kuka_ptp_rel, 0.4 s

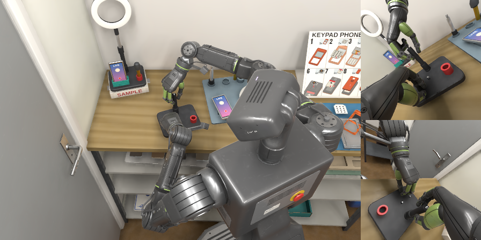R joints 82 6 -76 43 109 -78 -68, 563 29 107, -1 1 -100, -21 98 1, 18, tips 15 30 124, 23 64 125, 6 64 125, -10 40 66, -22 39 59. L joints 19 18 -37 120 -4 -78 35, 481 80 32, 29 -4 -96, -95 13 -30, 1, tips 15 -40 123, 24 -56 125, 6 -56 125, -10 -40 66, -22 -39 60. Torso joints 453. Base. Camera -313 385 1148, 57 -24 -78, -45 -89 -5

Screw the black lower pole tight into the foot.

R: PTP_REL {A1 0.08, A2 -0.97, A3 0.37, A4 -2.05, A5 0.43, A6 -1.54, A7 -2.35}
R: GRIP(10.5)
R: SET_thumb({thumb_x 0.1, thumb_y 5.3, thumb_z 0.1})
R: SET_index({index_x 0.1, index_y -6.3, index_z 0.1})
R: SET_middle({middle_x 0.0, middle_y 3.1, middle_z 0.1})
L: GRIP(19.5)
L: SET_thumb({thumb_x 1.3, thumb_y 1.2, thumb_z 0.1})
